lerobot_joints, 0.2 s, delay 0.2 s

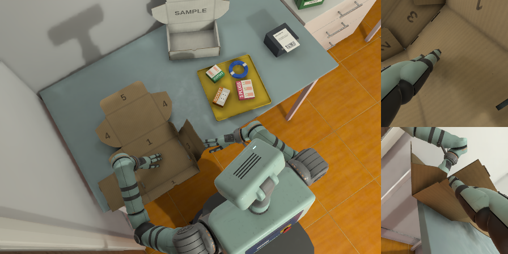R joints 5 21 -14 134 75 -78 -8, 364 -68 825, 20 39 -90, 42 80 44, 24, tips 47 87 62, 22 119 84, 3 128 86. L joints 31 29 -2 101 107 -133 -10, 463 241 788, 0 19 -98, -8 98 19, 25, tips 46 -87 63, 23 -120 81, 4 -129 85. Torso joints 194. Base. Camera 46 227 2256, 30 -17 -94, -55 -84 -2
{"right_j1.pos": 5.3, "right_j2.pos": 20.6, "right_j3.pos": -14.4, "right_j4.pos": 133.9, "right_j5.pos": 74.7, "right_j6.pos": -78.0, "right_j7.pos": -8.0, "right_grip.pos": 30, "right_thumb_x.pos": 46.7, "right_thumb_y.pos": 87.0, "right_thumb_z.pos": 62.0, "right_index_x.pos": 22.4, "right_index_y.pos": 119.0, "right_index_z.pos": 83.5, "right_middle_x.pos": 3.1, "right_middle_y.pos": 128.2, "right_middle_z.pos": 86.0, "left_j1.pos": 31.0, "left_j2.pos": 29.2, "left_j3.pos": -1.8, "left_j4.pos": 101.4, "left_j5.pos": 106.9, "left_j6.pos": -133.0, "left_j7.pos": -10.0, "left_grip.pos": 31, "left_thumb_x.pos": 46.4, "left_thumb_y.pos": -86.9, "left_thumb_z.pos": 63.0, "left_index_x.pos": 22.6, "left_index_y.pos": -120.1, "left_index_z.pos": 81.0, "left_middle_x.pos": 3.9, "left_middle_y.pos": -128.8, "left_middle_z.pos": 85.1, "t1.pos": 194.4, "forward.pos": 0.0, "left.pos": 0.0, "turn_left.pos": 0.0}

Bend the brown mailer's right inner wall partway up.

{"right_j1.pos": 17.8, "right_j2.pos": 20.0, "right_j3.pos": -19.8, "right_j4.pos": 126.1, "right_j5.pos": 81.8, "right_j6.pos": -81.7, "right_j7.pos": -8.1, "right_grip.pos": 30, "right_thumb_x.pos": 47.3, "right_thumb_y.pos": 86.9, "right_thumb_z.pos": 62.7, "right_index_x.pos": 22.2, "right_index_y.pos": 120.3, "right_index_z.pos": 81.4, "right_middle_x.pos": 3.1, "right_middle_y.pos": 129.7, "right_middle_z.pos": 84.1, "left_j1.pos": 31.5, "left_j2.pos": 29.6, "left_j3.pos": -4.1, "left_j4.pos": 100.8, "left_j5.pos": 105.1, "left_j6.pos": -134.5, "left_j7.pos": -8.8, "left_grip.pos": 13, "left_thumb_x.pos": 46.2, "left_thumb_y.pos": -86.7, "left_thumb_z.pos": 63.1, "left_index_x.pos": 23.1, "left_index_y.pos": -120.8, "left_index_z.pos": 81.1, "left_middle_x.pos": 7.7, "left_middle_y.pos": -100.7, "left_middle_z.pos": 106.2, "t1.pos": 193.8, "forward.pos": 0.0, "left.pos": 0.0, "turn_left.pos": 0.0}
